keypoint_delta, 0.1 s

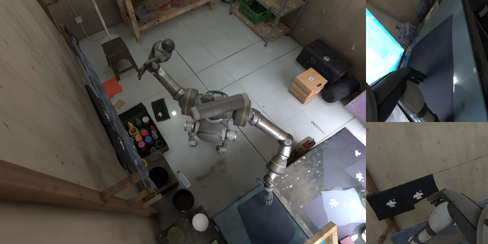R -204 844 668, -2 44 -90, -99 -15 -5, 81, tips 13 -10 103, 18 89 104, 3 90 105, -11 90 102, -24 88 86. L 575 1666 155, 28 95 -11, 26 4 97, 81, tips 8 15 101, 16 -92 103, 3 -90 105, -11 -90 102, -24 -88 86. Camera 2253, -3 90 44, 100 3 0

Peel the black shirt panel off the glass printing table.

R502499499499500501499500501 L501508501499500497502501505t510491504i503504502m500501500
